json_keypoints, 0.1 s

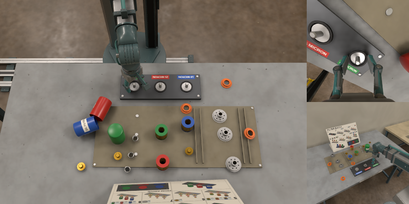R 560 63 29, 0 0 -100, 64 -77 0, 53. Base. Camera 1167 167 1167, -42 -2 -91, 0 100 -2
{"arm": {"points": [559.9, 63.6, 149.1, 536.7, 91.3, 29.0, 583.5, 35.4, 29.2]}, "base": [0.0, 0.0, 0.000]}

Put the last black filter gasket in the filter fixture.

{"arm": {"points": [559.9, 63.6, 146.1, 538.4, 89.3, 26.0, 581.8, 37.4, 26.2]}}
